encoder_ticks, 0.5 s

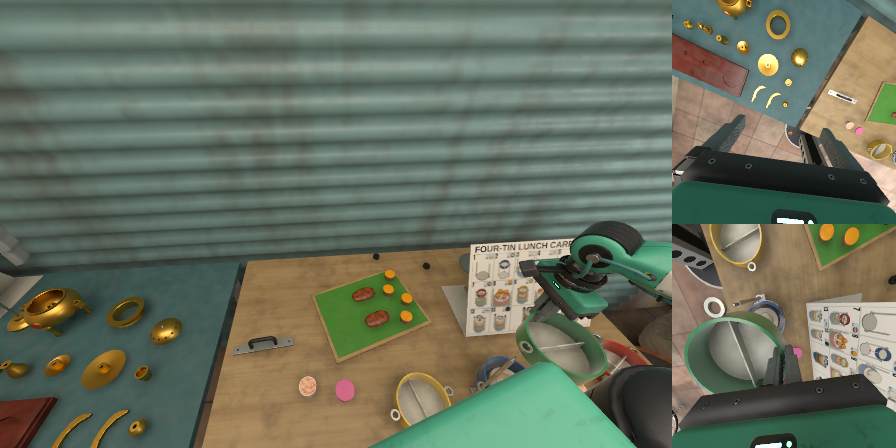R joints 87 119 -99 131 -96 81 -62, 256 -549 284, 0 0 -100, 97 -26 0, 4. L joints -27 131 26 100 125 -77 25, 548 402 502, 0 0 -100, 0 -100 0, 110. Torso joints 787. Base. Head -20 40. Camera 133 -30 788, 72 -26 -65, -34 -94 0
3042,3404,927,3544,953,2968,1340,4,1738,3543,2346,3187,3469,1167,2337,110,787,0,0,2048,1821,2504

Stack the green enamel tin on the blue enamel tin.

3027,3379,831,3518,892,2883,1362,0,1738,3543,2346,3186,3469,1167,2337,110,787,0,0,2048,1822,2504
